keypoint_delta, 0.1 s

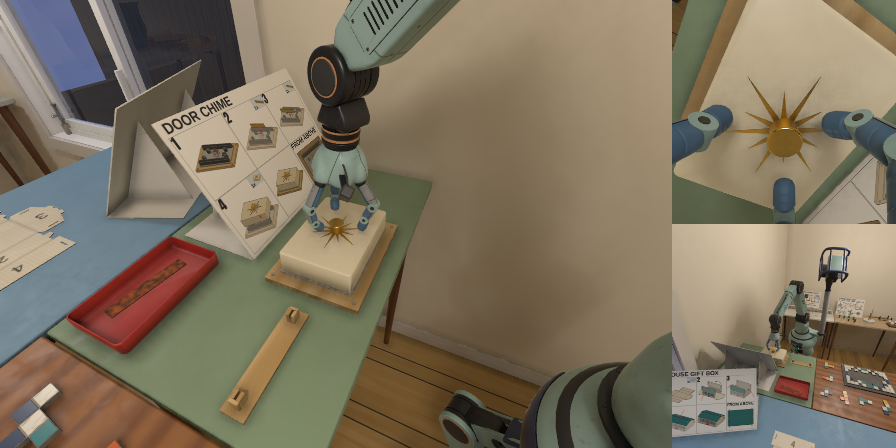R -4 355 458, -5 100 2, -91 -5 41, 69, tips 0 -49 146, 33 19 146, -34 20 147. Base. Camera 1255, -1 63 77, 100 2 0

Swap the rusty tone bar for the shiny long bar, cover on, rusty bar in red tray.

R506469495496498500511502494t500511501i499500500m501500499 B500500500
